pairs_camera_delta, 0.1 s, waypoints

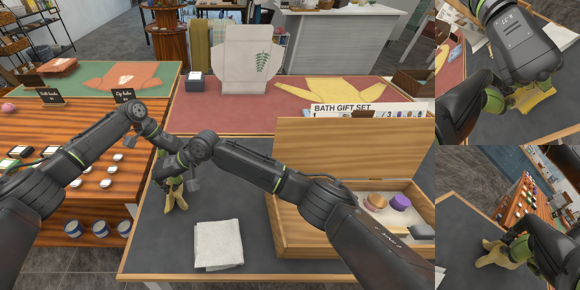R -155 135 622, -10 67 73, -100 -7 -7, 2, tips 14 29 124, 24 46 124, 6 46 125, -10 43 56, -22 42 51. L -155 76 684, -10 77 62, -100 -7 -7, 3, tips 17 -34 125, 26 -51 126, 7 -52 124, -10 -43 56, -22 -42 51. Base. Head 0 43. Camera 637, 0 -73 -68

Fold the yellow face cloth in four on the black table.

R: position x=+23 y=+18 z=+14 rotation rx=-0.2 ry=-0.4 rz=+0.4 grip=-2 thumb thumb_x=+5 thumb_y=+36 thumb_z=-16 index index_x=-6 index_y=-16 index_z=-8 middle middle_x=-3 middle_y=-17 middle_z=-11 ring ring_x=+0 ring_y=+0 ring_z=+0 little little_x=+1 little_y=-1 little_z=+1 | L: position x=+23 y=+15 z=+16 rotation rx=+0.4 ry=-2.3 rz=+2.5 grip=-3 thumb thumb_x=+3 thumb_y=-38 thumb_z=-18 index index_x=-8 index_y=+21 index_z=-10 middle middle_x=-3 middle_y=+15 middle_z=-9 ring ring_x=+0 ring_y=+0 ring_z=+0 little little_x=+0 little_y=+0 little_z=+0 | base forward=-1 left=+0 turn_left=+0.0
